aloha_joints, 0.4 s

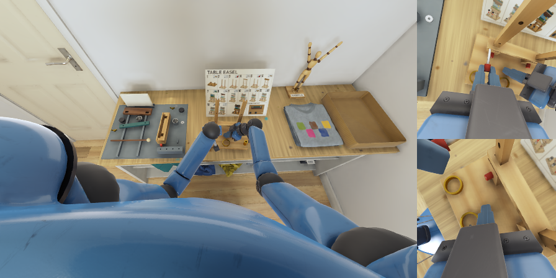R joints -11 23 61 35 -73 -79, 580 8 780, 10 58 -81, 99 -14 2, 0. L joints -22 4 103 -15 -79 37, 545 89 860, 53 7 -84, 24 -97 8, 12. Torso joints 685. Base. Camera 91 14 1593, 47 10 -87, 21 -98 0
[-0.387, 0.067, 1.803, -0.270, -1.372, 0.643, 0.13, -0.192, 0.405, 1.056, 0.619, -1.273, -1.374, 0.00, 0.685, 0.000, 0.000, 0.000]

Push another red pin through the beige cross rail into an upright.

[-0.418, 0.100, 1.698, -0.330, -1.284, 0.591, 0.00, -0.196, 0.409, 1.020, 0.613, -1.263, -1.379, 0.00, 0.684, 0.000, 0.000, 0.000]
